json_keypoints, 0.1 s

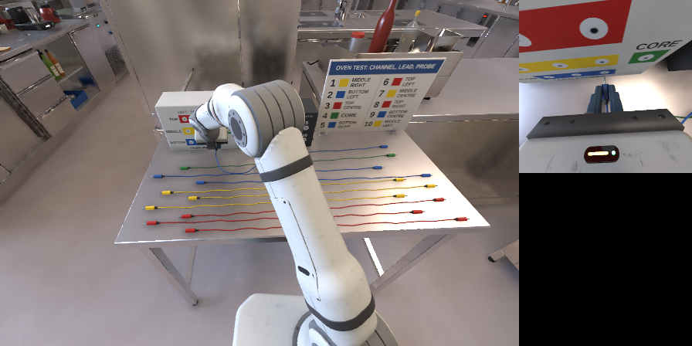R 672 365 54, 51 6 -86, 10 -99 -1, 12. Base. Head 3 46. Camera 4 154 591, 70 4 -72, 5 -100 0
{"arm": {"points": [610.6, 358.3, 156.6, 670.6, 381.6, 54.0, 674.0, 349.3, 53.8]}, "base": [0.0, 0.0, 0.000], "head": [0.054, 0.798]}

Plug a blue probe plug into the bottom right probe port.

{"arm": {"points": [619.8, 357.7, 156.3, 680.5, 374.8, 53.7, 682.6, 354.9, 53.5]}, "base": [-0.2, 0.0, 0.000]}
